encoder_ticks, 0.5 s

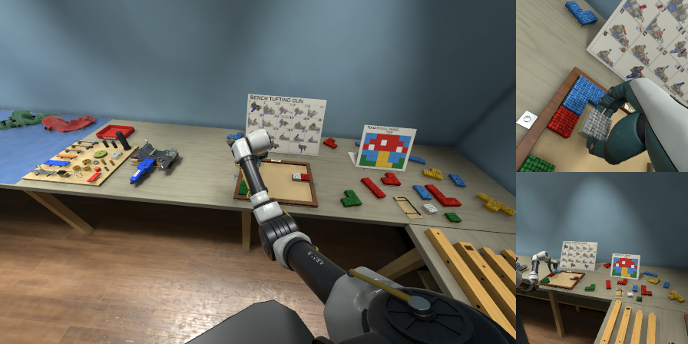R joints 48 4 73 -14 -81 26, 661 -311 78, 0 0 -100, 86 -50 0, 34, tips 15 22 124, 23 71 125, 6 71 125, -10 43 56, -22 42 50. Torso joints 258. Base. Head -26 38. Camera 123 -40 600, 64 -34 -69, -43 -90 5
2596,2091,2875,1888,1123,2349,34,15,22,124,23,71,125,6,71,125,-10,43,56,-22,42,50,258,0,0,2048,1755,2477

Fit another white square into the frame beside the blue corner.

2580,2095,2879,1895,1136,2347,19,16,37,121,23,64,124,6,63,123,-10,42,56,-22,42,50,258,0,0,2048,1755,2477
